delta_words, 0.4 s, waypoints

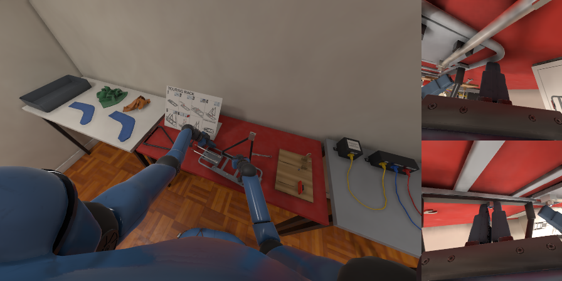R 159 771 470, -10 67 74, -99 0 -13, 9. L 19 776 572, 70 71 2, -2 -1 100, 0. Base. Camera 805, 0 78 62, 100 0 0

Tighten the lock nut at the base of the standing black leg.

R down 2 away 1 cw 12 close 9 L left 1 down 6 near 1 tipleft 1 open 1 B500500500
